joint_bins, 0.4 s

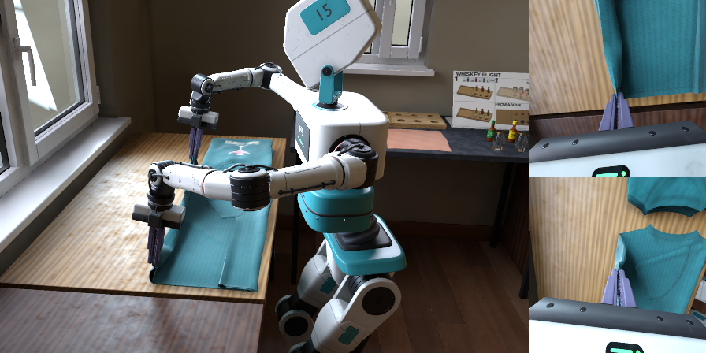R joints 115 68 -108 108 -87 87 -38, 459 -359 953, 15 -4 -99, -96 22 -16, 4. L joints 93 29 -102 82 88 -73 -50, 570 147 849, 16 -4 -99, -96 23 -16, 4. Torso joints 318. Base. Camera 436 1461 1651, -12 -91 -39, -99 12 2

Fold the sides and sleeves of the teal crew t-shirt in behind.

120 96 129 95 134 119 116 12 126 133 130 113 130 126 118 12 128 107 129 116
